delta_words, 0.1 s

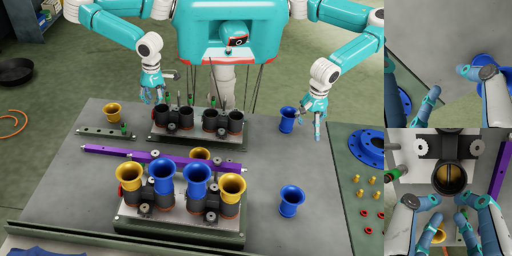R -135 757 944, -2 100 -2, -79 -2 -61, 27, tips 0 -20 123, 20 0 123, 0 20 123, -20 0 123. L 416 805 880, 0 100 1, -100 0 -3, 34, tips 0 24 123, 96 0 109, 0 -23 123, -96 0 109. Base. Camera 916, 0 69 72, 100 0 0

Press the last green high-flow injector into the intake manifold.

R left 47 down 14 near 14 tipaway 0t500501500i499500500m500499500r500500500 L right 0 open 1t500500500i500500500m500500500r501500501 B500500500
